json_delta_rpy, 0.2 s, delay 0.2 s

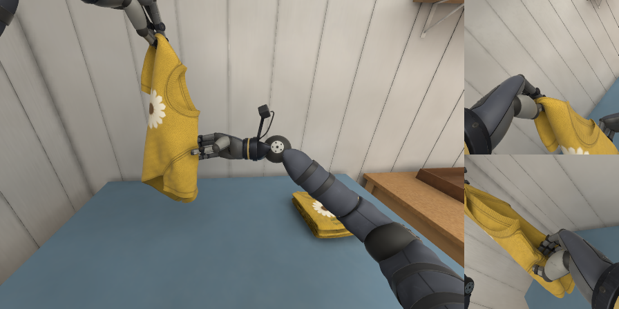R 580 57 356, -34 93 -9, 94 35 0, 30, tips 15 24 124, 21 69 125, 4 70 125, -13 70 122, -29 69 110. L 613 108 593, 49 -28 -82, -72 40 -57, 0, tips 11 -44 123, 22 -47 125, 4 -54 129, -12 -47 122, -28 -88 110. Base. Head -5 25. Camera 142 -8 539, 90 -8 -42, -9 -100 0

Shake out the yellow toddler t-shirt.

{"right": {"grip": 0.34, "thumb": {"thumb_x": 0.3, "thumb_y": 1.3, "thumb_z": 0.5}}}
